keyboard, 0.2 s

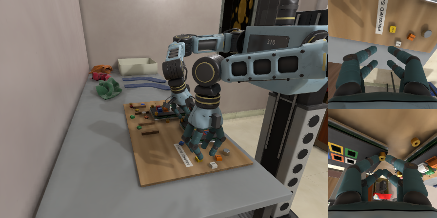R 92 342 735, 26 93 26, -69 0 72, 10, tips 18 -13 131, 19 13 131, -19 6 130, -19 -6 130. L 106 311 441, 0 100 0, 91 0 42, 22, tips 19 19 131, 19 -19 131, -19 -19 131, -19 19 131. Base. Camera 403, 0 39 92, 100 0 0

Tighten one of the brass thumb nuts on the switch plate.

R> d3 r1 s6 e23 x10 L> x1
